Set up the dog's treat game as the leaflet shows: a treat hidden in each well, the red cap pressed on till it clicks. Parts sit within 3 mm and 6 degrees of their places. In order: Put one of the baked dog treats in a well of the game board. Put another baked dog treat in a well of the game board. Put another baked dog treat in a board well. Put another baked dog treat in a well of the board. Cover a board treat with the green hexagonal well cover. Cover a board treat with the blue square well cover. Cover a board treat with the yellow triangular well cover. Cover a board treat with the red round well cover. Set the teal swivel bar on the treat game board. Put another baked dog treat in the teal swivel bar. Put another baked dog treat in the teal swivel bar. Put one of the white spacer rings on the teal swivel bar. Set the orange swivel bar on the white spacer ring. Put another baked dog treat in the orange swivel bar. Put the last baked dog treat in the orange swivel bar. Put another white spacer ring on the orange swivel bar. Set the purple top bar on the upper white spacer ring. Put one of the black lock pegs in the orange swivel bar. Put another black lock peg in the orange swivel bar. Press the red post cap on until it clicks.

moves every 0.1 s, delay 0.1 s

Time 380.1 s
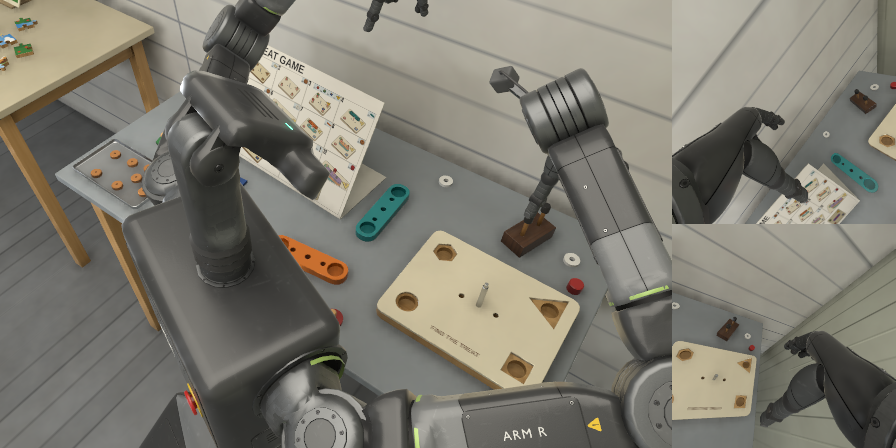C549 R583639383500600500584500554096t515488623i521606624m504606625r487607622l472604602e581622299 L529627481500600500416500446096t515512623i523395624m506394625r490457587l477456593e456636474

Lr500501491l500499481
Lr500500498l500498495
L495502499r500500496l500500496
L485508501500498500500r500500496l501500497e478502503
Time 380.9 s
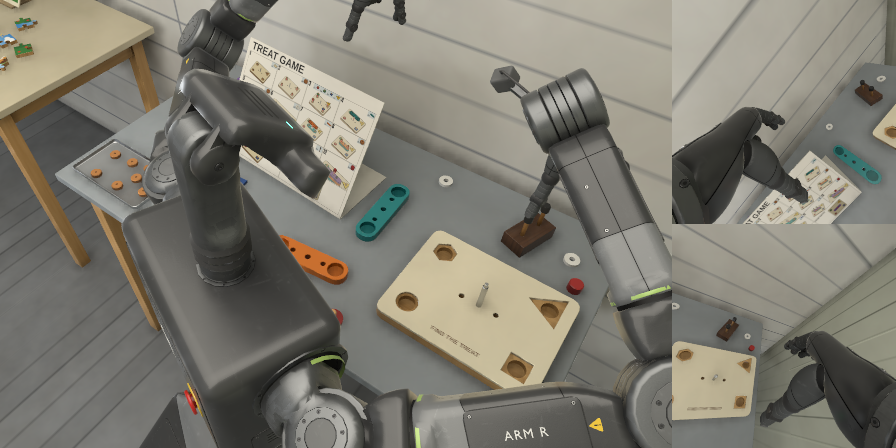C549 R583639383500600500584500554096t515488623i521606624m504606625r487607622l472604602e581621299 L517634484501600501419501442096t515512623i524395624m506394625r490460567l479461559e444639475

L450528509500494500500
L451529509500494500500
L451529509501494500500
L450529509501494500500
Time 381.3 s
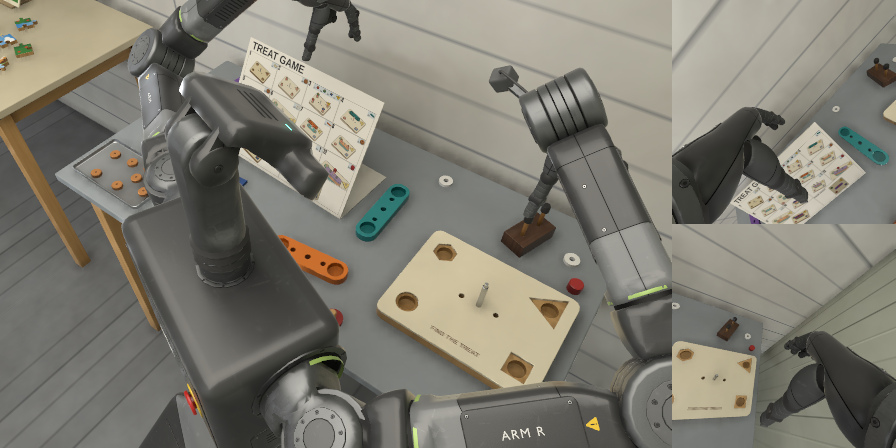C549 R583639383500600500584500554096t515488623i521606624m504606625r487607622l472604602e581622299 L497646488501600502424502435096t515512623i524395624m506394625r490460566l479461559e420647472

L450529509501495500500
L451529509501495500500
L451529509501494500500
L451529510501494500500
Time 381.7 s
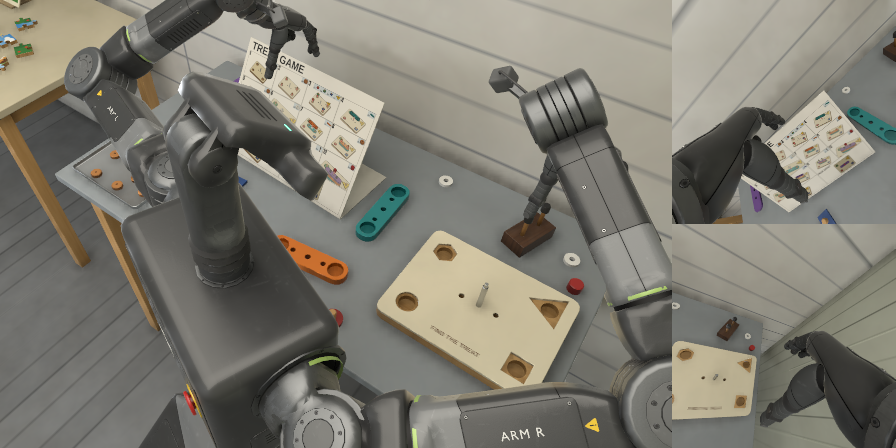C549 R582639383500600500584500554096t515488623i521606624m504606625r487607622l472604602e581622299 L477659492501600504429503430096t515512623i524395624m506394625r490460566l479461559e395649459

L451529510501494499500
L451530510500494499500
L451530510500494499500
L451529510501494500500
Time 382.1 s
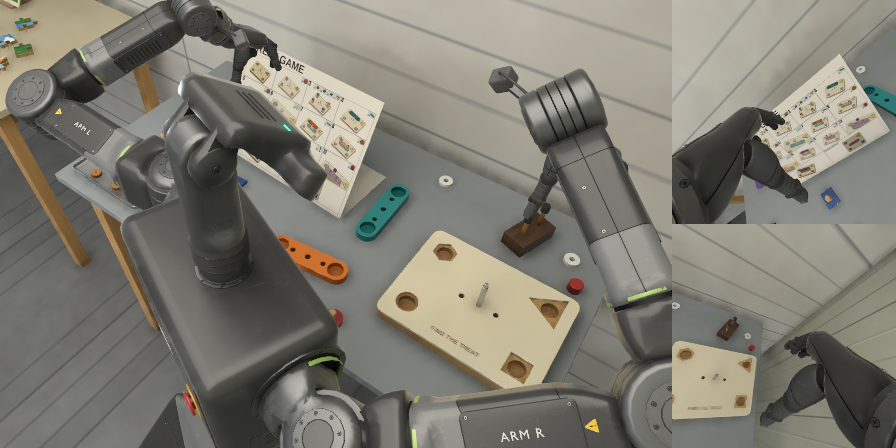C549 R582639383500600500584500554096t515488623i521606624m504606625r487607622l472604602e581622299 L457671496502600504435504424096t515512623i524395624m506394625r490460566l479461559e377648440

L451529510501494500500
L452529510501494500500
L452529511501494499500
L452529511501494500500e489513471
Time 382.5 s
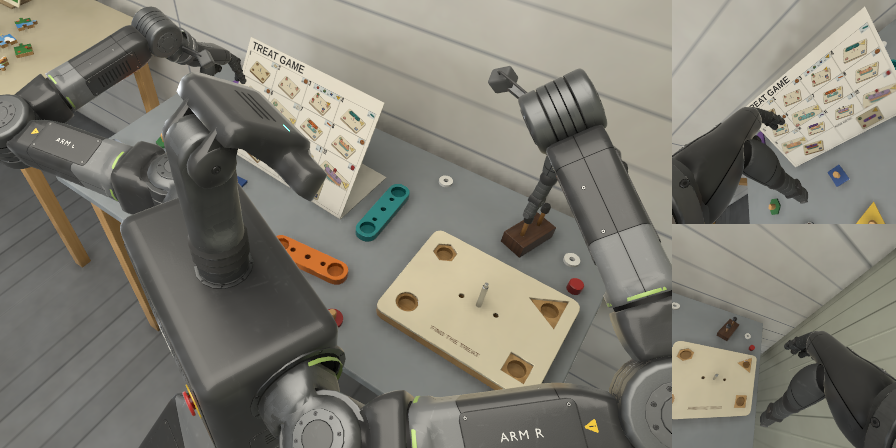C549 R582638383500600500584500554096t515488623i521606624m504606625r487607622l472604602e581622299 L437683500502600506442506419096t515512623i524395624m506394625r490460566l479461559e369650424

L451530511501494500500
L452530510501494500500
L452530510501494500500
L452529511501494500500
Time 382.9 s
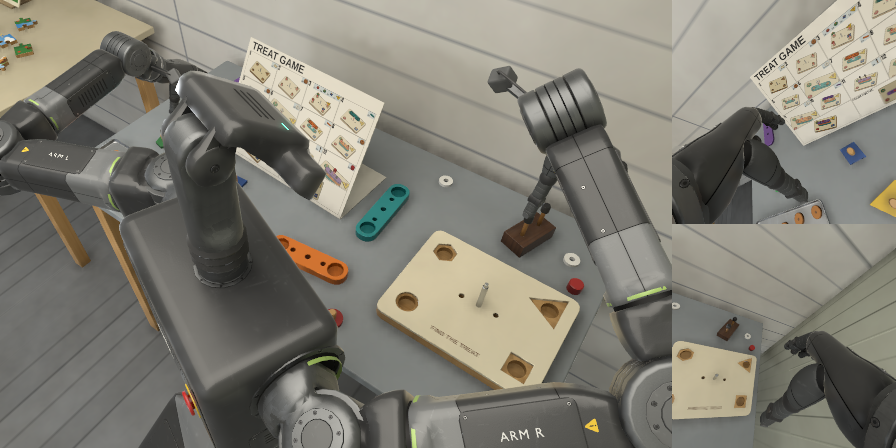C549 R582638383500600500584500554096t515488623i521606624m504606625r487607622l472604602e582622299 L416696504502600507449507414096t515512623i524395624m506394625r490460566l479461559e365655414

L453529511501494499500e498517489
L452529511501494499500e500519490
L452529510501494500500e501519493
L452529510501494500500
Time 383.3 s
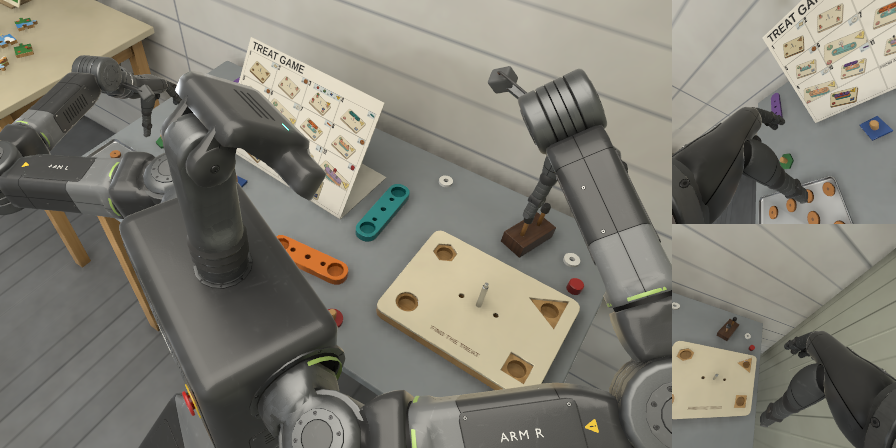C549 R582638383500600500584500554096t515488623i521606624m504606625r487607622l472604602e581622299 L396708508503600508456509411096t515512623i524395624m506394625r490460566l479461559e365661409

L452529511501494500500
L452529511501494500500
L453529511501494500500
L451530510501494500500
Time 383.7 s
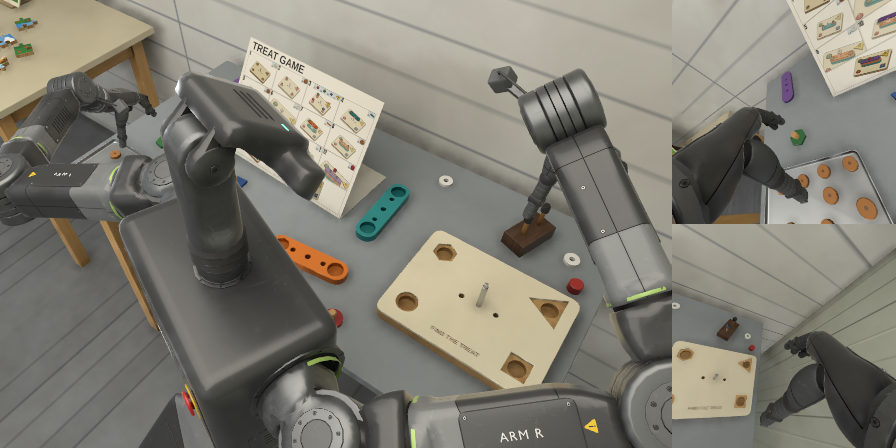C549 R582638383500600500584500554096t515488623i521606624m504606625r487607622l472604602e582622299 L376720513503599510463510408096t515512623i524395624m506394625r490460566l479461559e366668409

L452529510501494500500
L455527510501494500500
L461523509501495500500
L471517507501496500500
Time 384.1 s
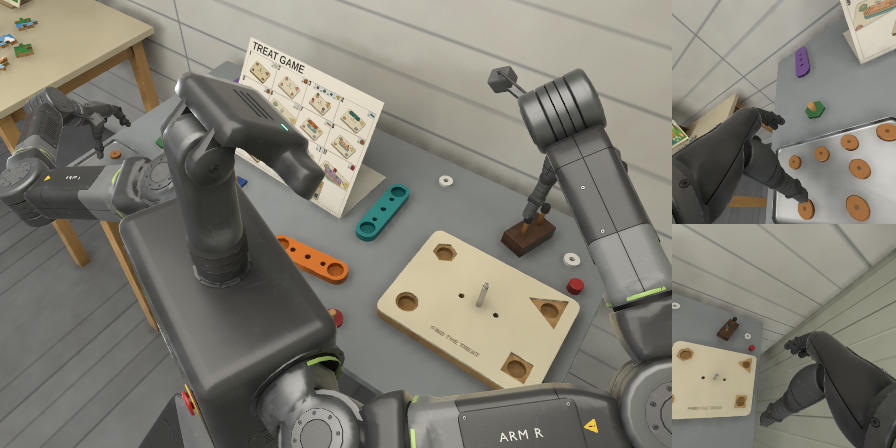C549 R582638383500600500584500554096t515488623i521606624m504606625r487607622l472604602e582622299 L357732517504599511471512405096t515512623i524395624m506394625r490460566l479461559e370677415

L482511504
L492504501
hold
hold
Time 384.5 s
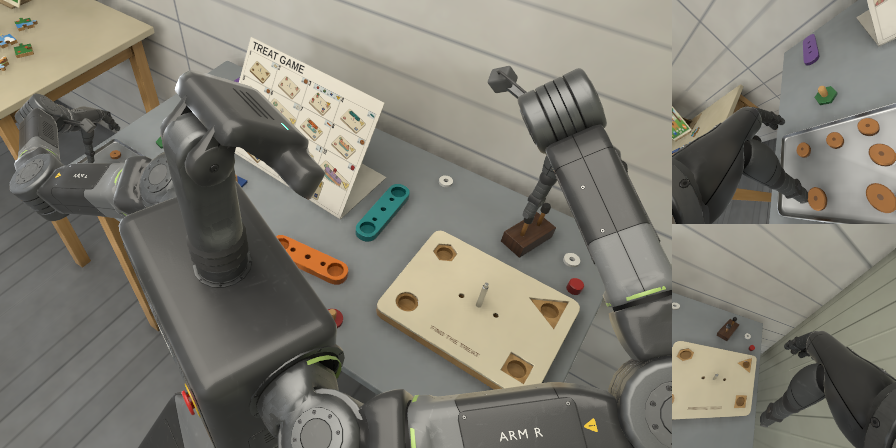C549 R582638383500600500584500554096t515488623i521606624m504606625r487607622l472604602e582622299 L350737518504599512474512404096t515512623i524395624m506394625r490460566l479461559e373680421

hold
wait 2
L502498500
L502497500
L502497500
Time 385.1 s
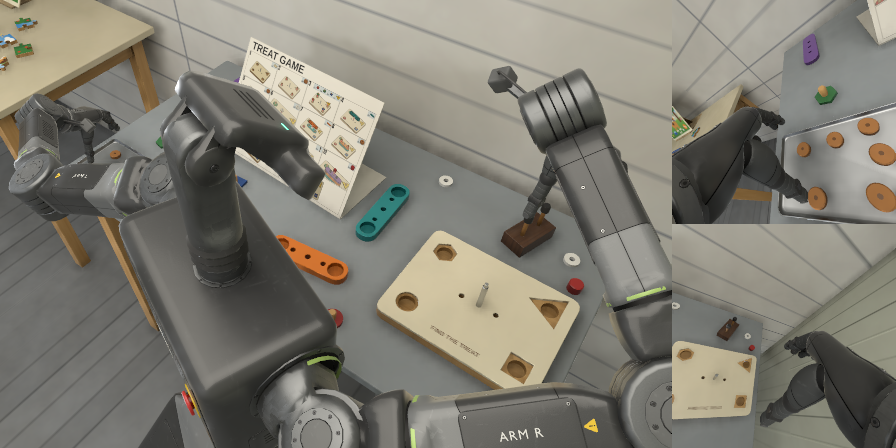C549 R582638383500600500584500554096t515488623i521606624m504606625r487607622l472604602e582622299 L350737518503599512474512404096t515512623i524395624m506394625r490460566l479461559e373680421

hold
hold
L502508500
L502516500
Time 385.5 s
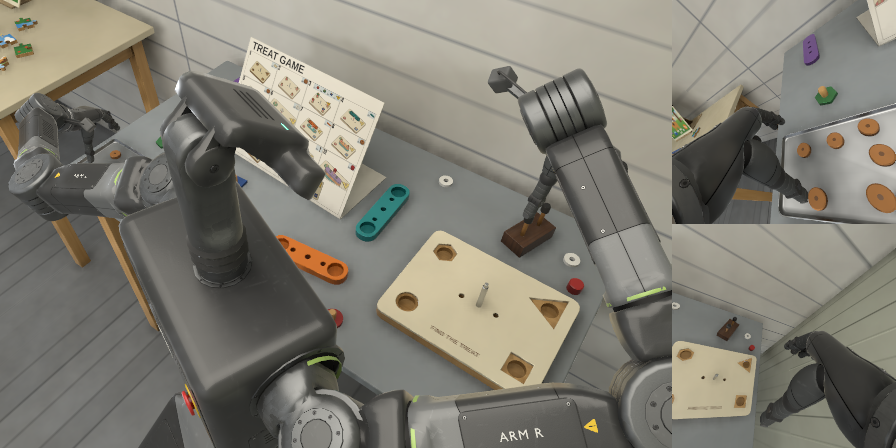C549 R582638383500600500584500554096t515488623i521606624m504606625r487607622l472604602e582622299 L350737518503599512474512404096t515512623i524395624m506394625r490460566l479461559e373679421

L501520500
L501516500
L501511500
L502506500
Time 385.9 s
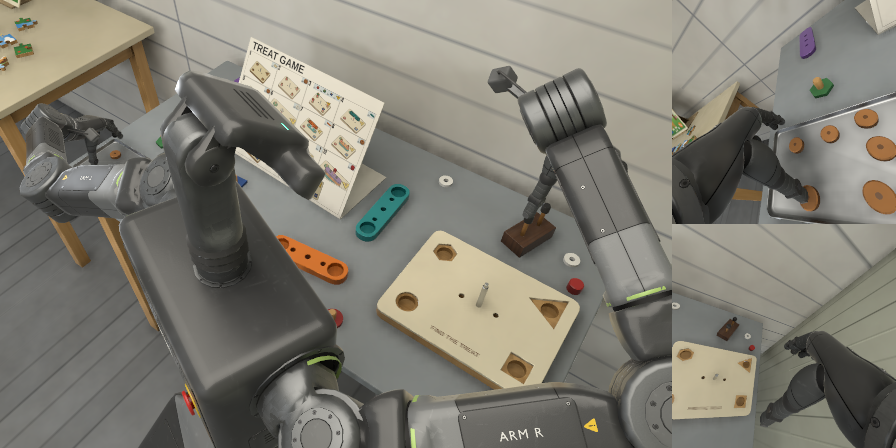C549 R582638383500600500584500554096t515488623i521606624m504606625r487607622l472604602e582622299 L350744518503599512474512404096t515512623i524395624m506394625r490460566l479461559e375683423

L503502501
L504500503
L504500504
L505500505
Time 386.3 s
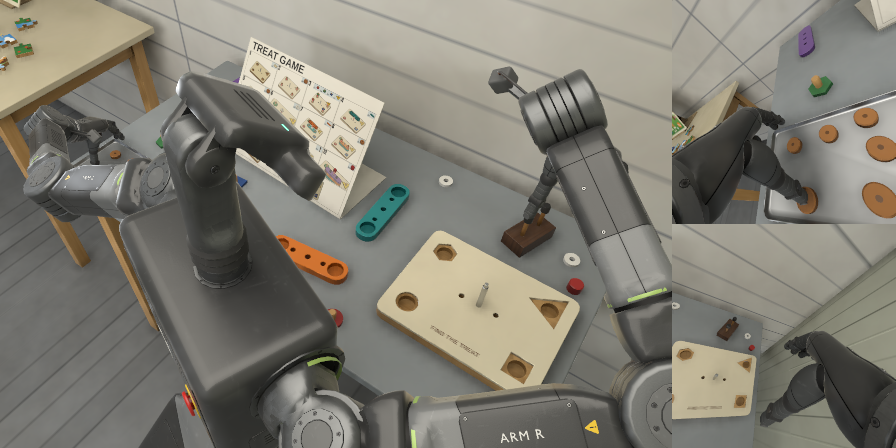C549 R582638383500600500584500554096t515488623i521606624m504606625r487607622l472604602e582622299 L351745519503599511474512404096t514514622i524395624m506394625r490460566l479461559e376684425

L505500505t501498501
L505499505t501497501
L505499504t502496501
L505499504
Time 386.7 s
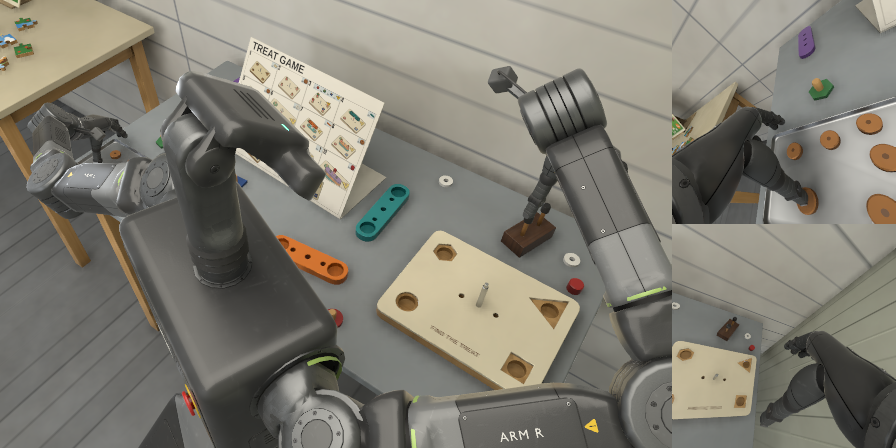C549 R582638383500600500584500554096t515488623i521606624m504606625r487607622l472604602e582622299 L352745521503599511473512404096t514514622i524395624m506394625r490460566l479461559e377684427

L505500504t502496501
L505498504
L504490503t501496502
L502480500t500489502i500506501m500503500
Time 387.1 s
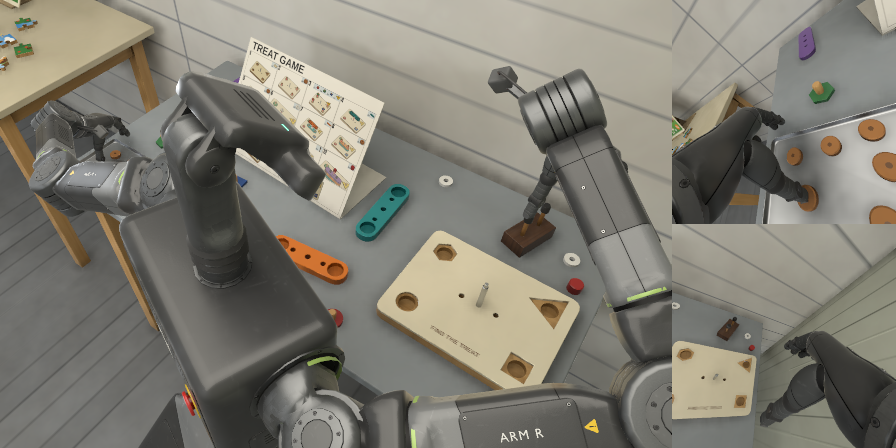C549 R582638383500600500584500554096t515488623i521606624m504606625r487607622l472604602e581622299 L354745523503599511474511404096t516512623i524395624m506394625r490460566l479461559e377684428

L498470491499500500500t499487501i500511501m500508500
L496467482497500501500t499486501i500514501m500512500
L493476472494499502500t499489500i500512500m500512500
L491488467493500502500t500489500i500511500m500512500
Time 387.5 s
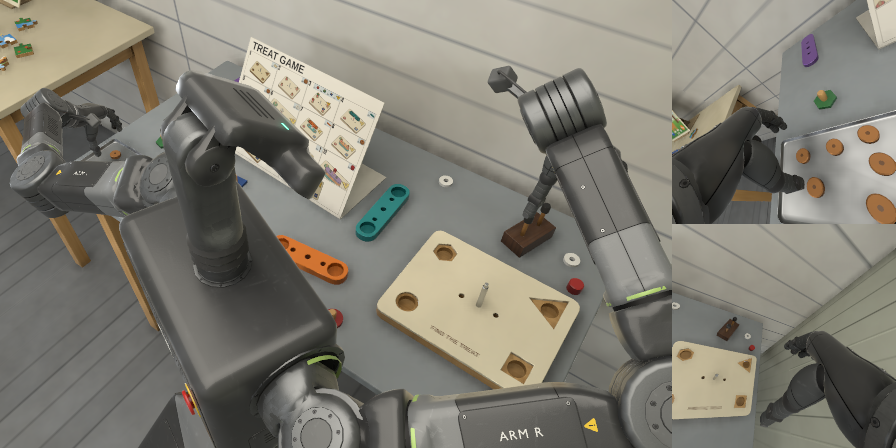C549 R582638383500600500584500554096t515488623i521606624m504606625r487607622l472604602e582622299 L352734518502600509474509404077t515497625i524408626m506403625r490460566l479461559e373679423

L492497470494500502500t500488500i500511500m500512500
L495498479495500501500t500488500i500511500m500512500
L498499489i500510500m500512500
Lt500498500i500505500m500506500
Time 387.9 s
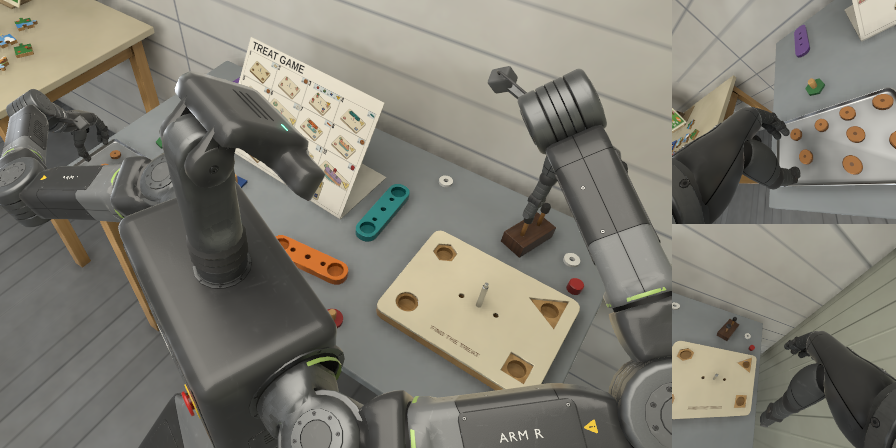C549 R582638383500600500584500554096t515488623i521606624m504606625r487607622l472604602e582622299 L349733507500600500474500403049t515483625i524421626m506418625r490460566l479461559e369675414

Lt500498500i500503500m500505500
Lt500498499i500503499m500501499
Lt501488498i499507499m500506499r500500498l500500498
L502504500t500497500i500502500m500502500r500500499l500501500
L504515501t501490498i500504499m500505499r500500498l500500499
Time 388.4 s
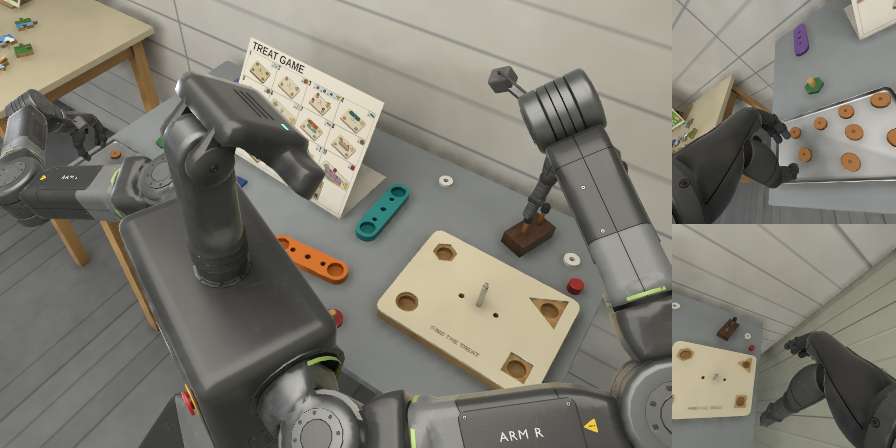C549 R582638383500600500584500554096t515488623i521606624m504606625r487607622l472604602e582622299 L349733507500600500474500403037t515478624i524428625m506425625r490460566l479461559e368675413

L504525502t499506501i500496501m501499501r500500501l500500501
L504530503e507513509
L504528502i500496501
L503520500t500503500m500499500
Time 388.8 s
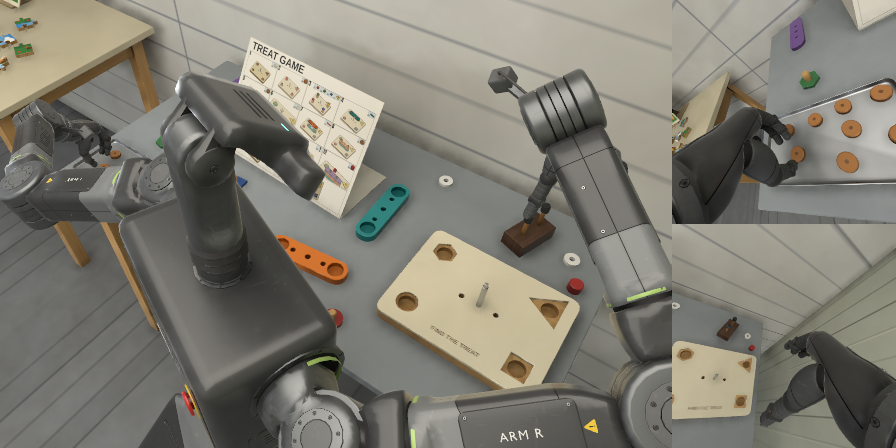C549 R582638383500600500584500554096t515488623i521606624m504606625r487607622l472604602e582622299 L350742508500600500474500404035t515477624i523427626m506427625r490460566l479461559e370679416

L501512499
L500507499
L501504500
hold
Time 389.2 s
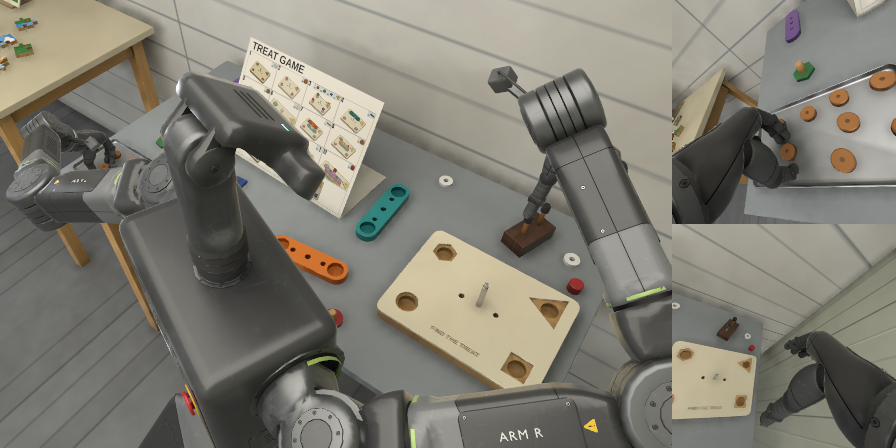C549 R582638383500600500584500554096t515488623i521606624m504606625r487607622l472604602e582622299 L350749508500600500474500403039t515480624i523426626m507426625r490460566l479461559e372682417

L501502499
hold
hold
L501500499
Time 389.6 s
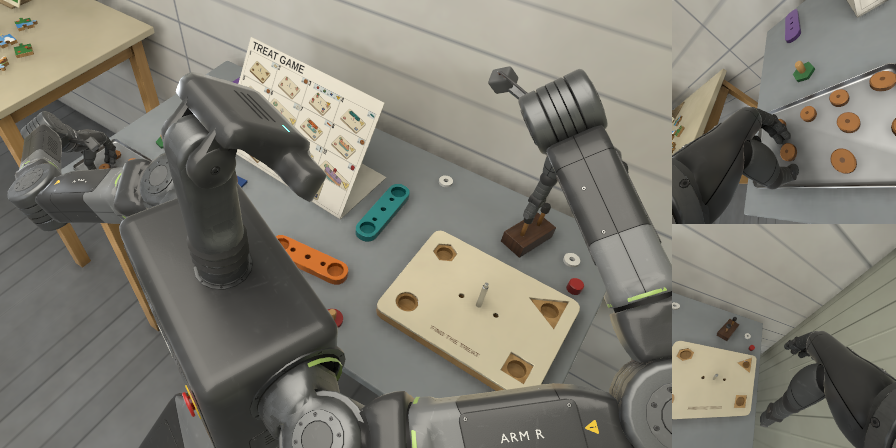C549 R582638383500600500584500554096t515488623i521606624m504606625r487607622l472604602e581622299 L350749508500600500474500403039t515481624i523427626m507426625r490460566l479461559e372682418

L501497499t500497500i500503500m500503500
Lt500492500i500509500m500508500
Lt500488500i500513500m500512500
Lt500489500i500506500m500511500
Lt501500500i500503500m500505500
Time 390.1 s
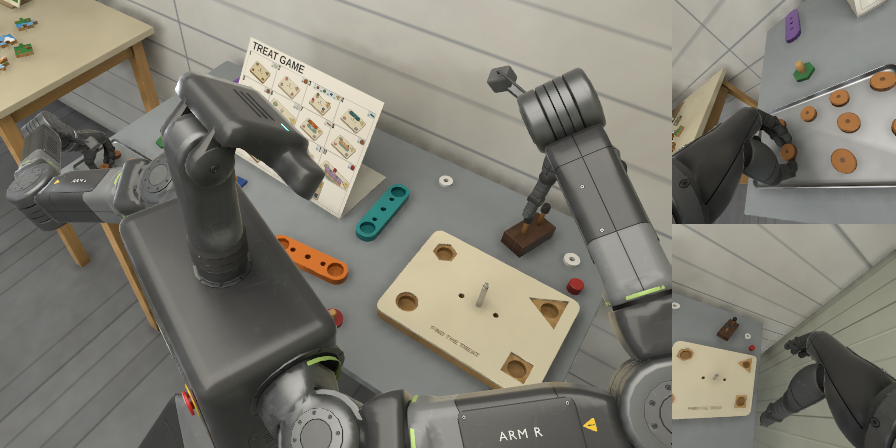C549 R582638383500600500584500554096t515488623i521606624m504606625r487607622l472604602e581622299 L350748508500600500474500403025t515474624i524434626m507433625r490460566l479461559e372682417

Lt501498499i500503499m500501499
Lt500496499i500504499r500500498l500500498
Lt500493499i500504499m500502499r500500497
Ll501500497
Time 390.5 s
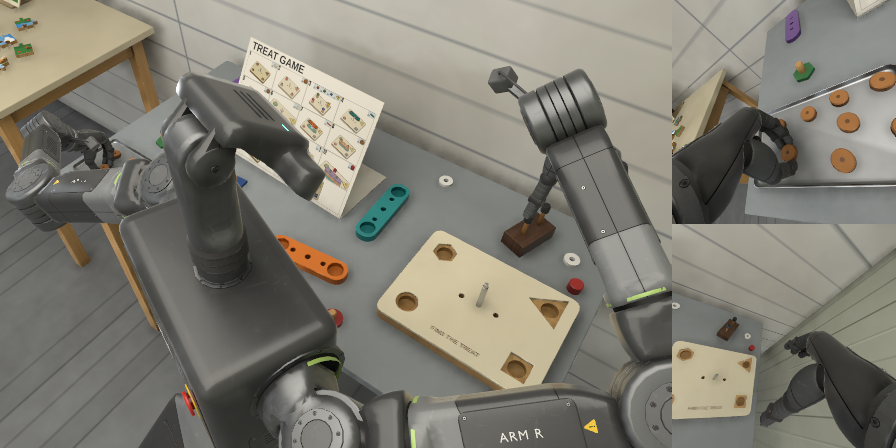C549 R582638383500600500584500554096t515488623i521606624m504606625r487607622l472604602e582622299 L350748508500600500474500403023t515474625i524436626m507436625r490460566l479461559e372682417

Lr500500497l501499498
hold
hold
L502490500
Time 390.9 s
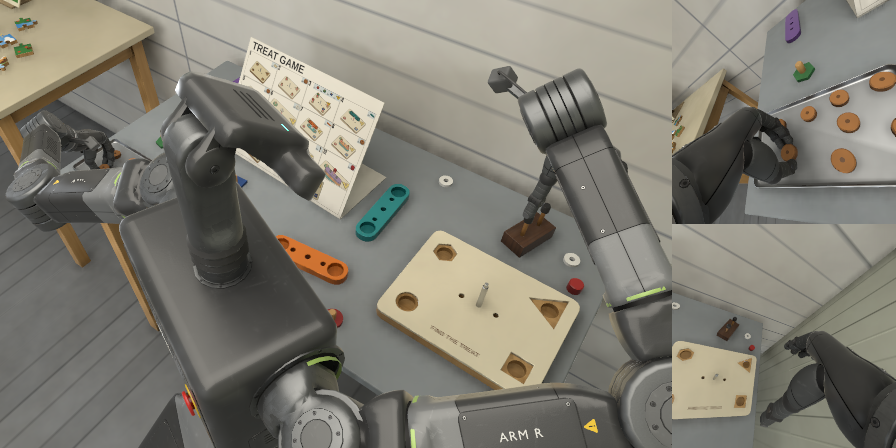C549 R582638383500600500584500554096t515488623i521606624m504606625r487607622l472604602e581622299 L350748508500600500474500403022t515473625i524437626m507436626r490460562l479460556e372682417

L504481498500501500500
L516475491500505500500r500499499l500500499
L530476483500509500500
L543481477500513500500
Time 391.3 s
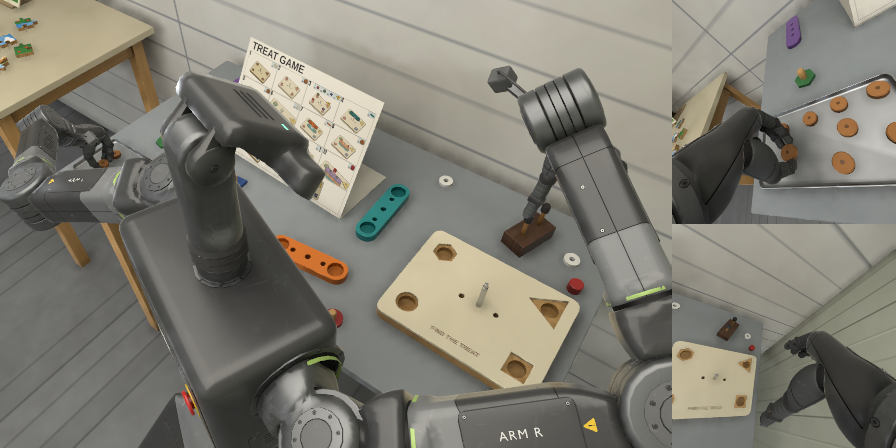C549 R582638383500600500584500554096t515488623i521606624m504606625r487607622l472604602e582622299 L352743507500600500471500404022t515473625i524437626m507436626r490459562l479460556e370679414

L551487473500516500500e492491470
L554493472500517500500e490477477
L555496471500517500500e488459486
L555498470499517499500e490455492
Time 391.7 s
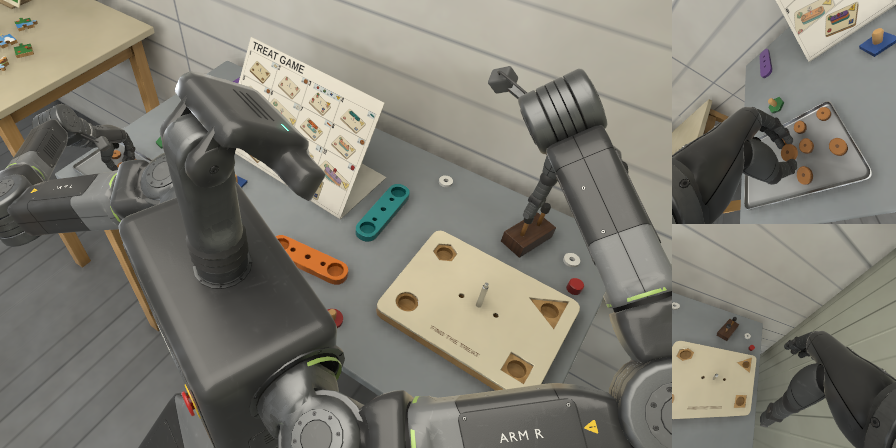C549 R582638383500600500584500554096t515488623i521606624m504606625r487607622l472604602e582622299 L371737497499600501453500412022t515473625i524437626m507436626r490459561l479460555e366673402

Re500499501 L554498470499517499500e494463496
L555497470500517499500e497471498
L555497470500517499500e499470505
L555497470499517499500e501465513
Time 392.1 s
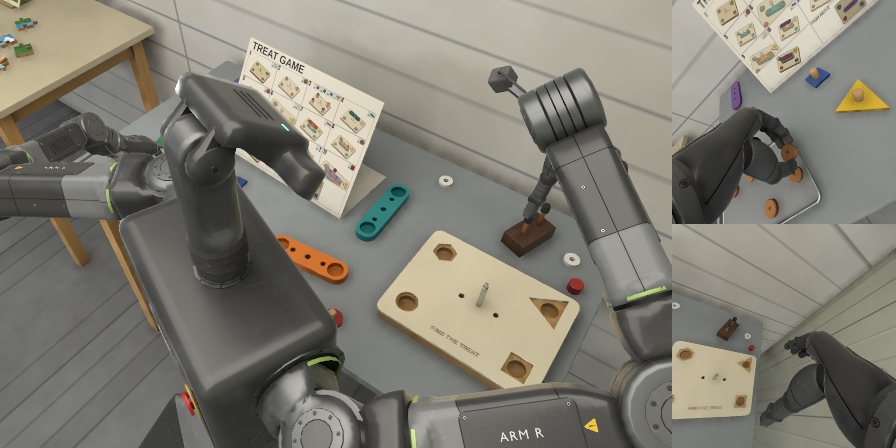C549 R582638383500600500584500554096t515488623i521606624m504606625r487607622l472604602e582622299 L392736486499600501434500425022t515473625i524437626m507436626r490459561l479460555e363657400

L555496471499517499500e503463519
L554497471500517500500e505471521
L554497471500517500500
L554497471500517500500
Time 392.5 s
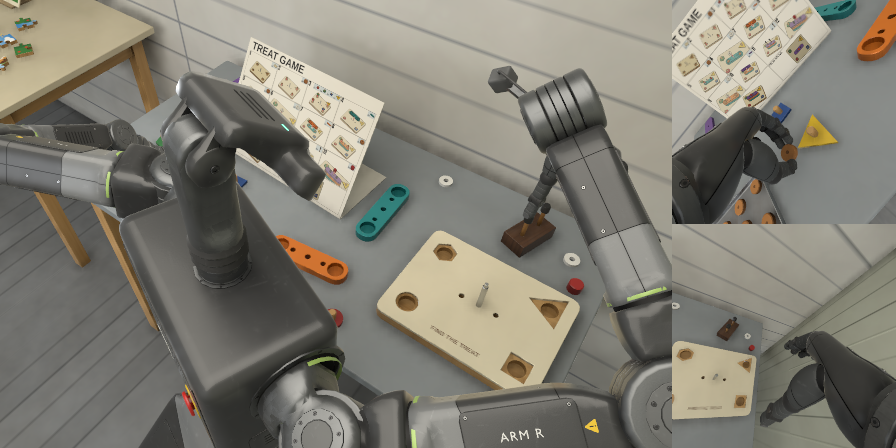C549 R582638383500600500584500554096t515488623i521606624m504606625r487607622l472604602e582622299 L414736474499600500418500443022t515473625i524437626m507436626r490459561l479460555e364643407

L554496471500516499500
L555496471500516500500
L553497472500516500500
L549498474500515500500e525482547
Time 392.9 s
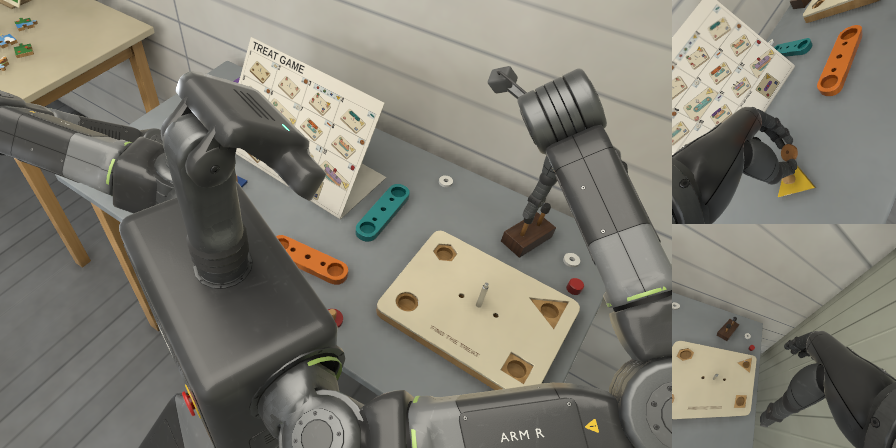C549 R582638383500600500584500554096t515488623i521606624m504606625r487607622l472604602e582622299 L435734463499600501407500463022t515473625i524437626m507436626r490459561l479460555e368635419

L544498476499514499500e521493538
L543497476499513499500e511511526
L546497474500514499500e506530521
L551497472501516500500
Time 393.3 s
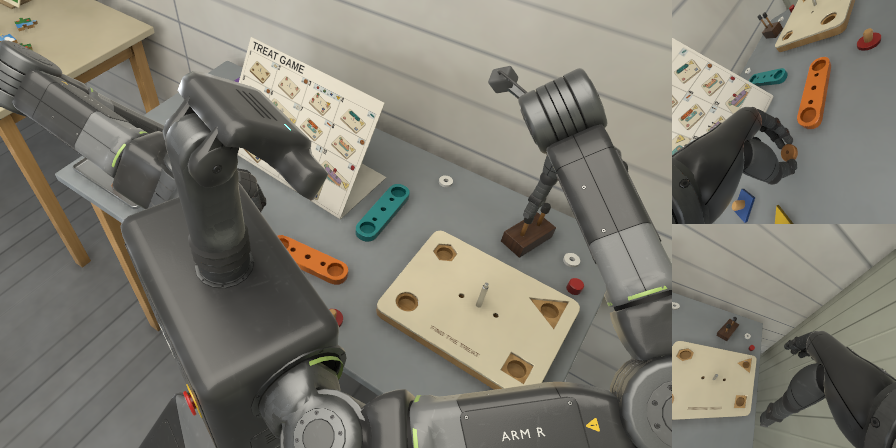C549 R582639383500600500584500554096t515488623i521606624m504606625r487607622l472604602e582622299 L453734453500600499402500483022t515473625i524437626m507436626r490459561l479460555e376632435

L553497471500516500500
L554497471500516500500
L555497471500517500500
L554497471500517500500
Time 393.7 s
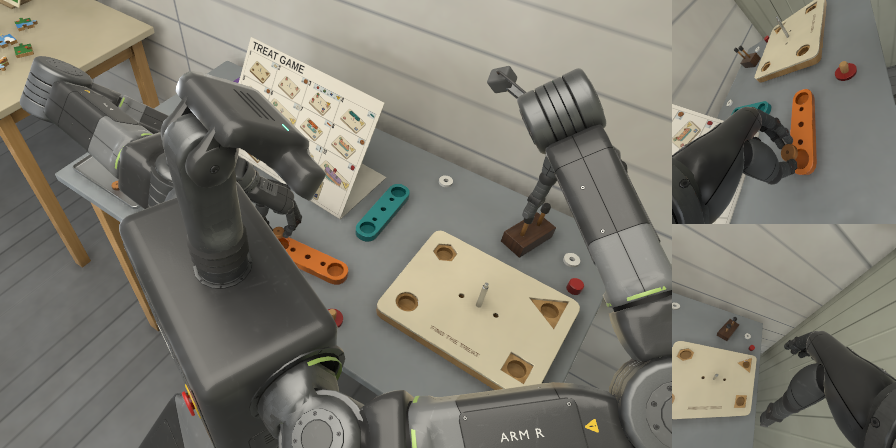C549 R582638383500600500584500554096t515488623i521606624m504606625r487607622l472604602e582622299 L474733442500600500400500505022t515473625i524437626m507436626r490459561l479460555e383646448

L553496471500517500500
L553496470500517500500
L553496470500517500500
L553497470500516499500e575512526
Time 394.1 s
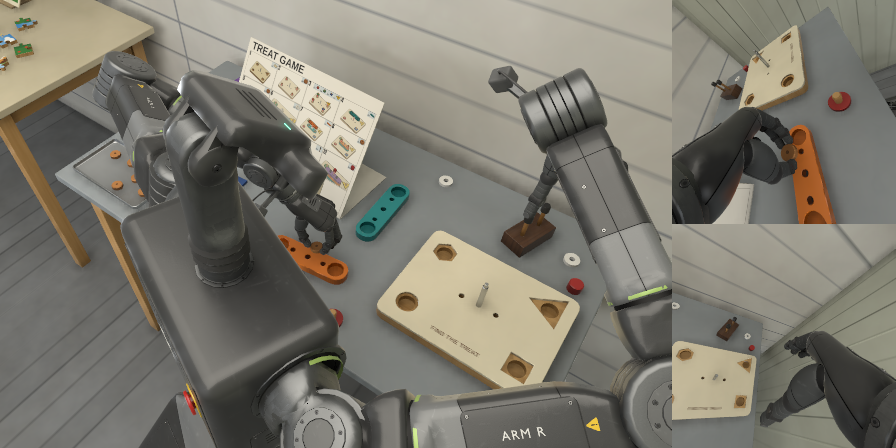C549 R582639383500600500584500554096t515488623i521606624m504606625r487607622l472604602e582622299 L496732431499600500404500529022t515473625i524437626m507436626r490459561l479460555e406655467

L554497470500517499500
L554497470500517499500
L553497470500517500500
L553498470500516500500
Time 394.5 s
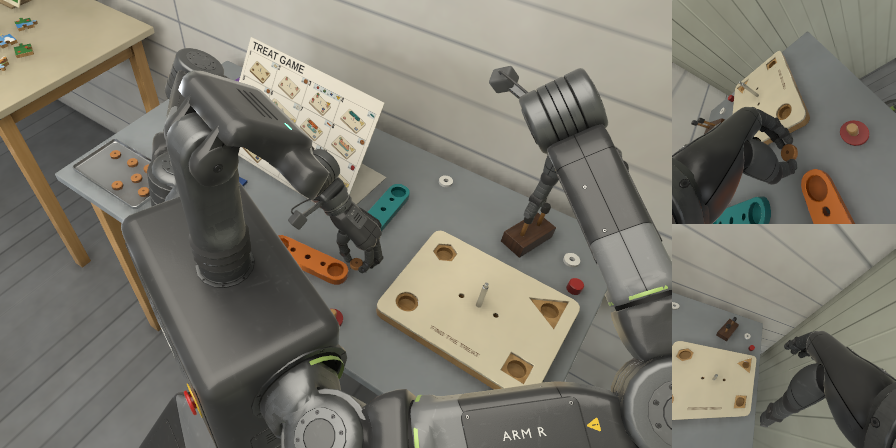C549 R583639383500600500584500554096t515488623i521606624m504606625r487607622l472604602e582622299 L517732420500600500413500550022t515473625i524437626m507436626r490459561l479460555e436659475

L550501471500516499500
L543506475500514499500e558501489
L530511482500510499500
L516513490500505499500
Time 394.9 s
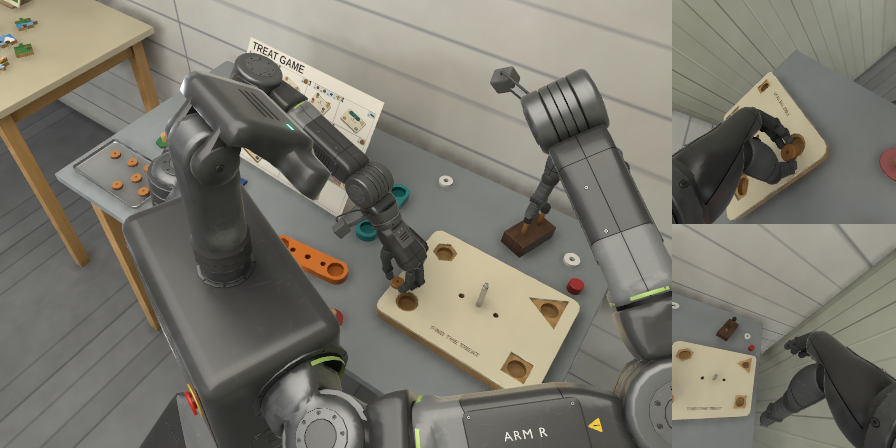C549 R583639383500600500584500554096t515488623i521606624m504606625r487607622l472604602e582622299 L538733409499600500426500568022t515473625i524437626m507436626r490459561l479460555e464660473

L505509496
hold
hold
hold
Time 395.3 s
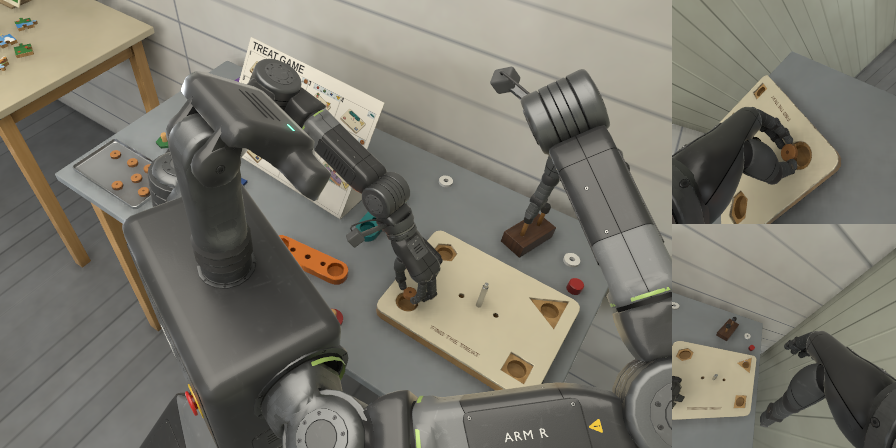C549 R583639383500600500584500554096t515488623i521606624m504606625r487607622l472604602e582622299 L542736407500600500430500571022t515473625i524437626m507436626r490459561l479460555e470662472

hold
hold
L498500499
L497500499
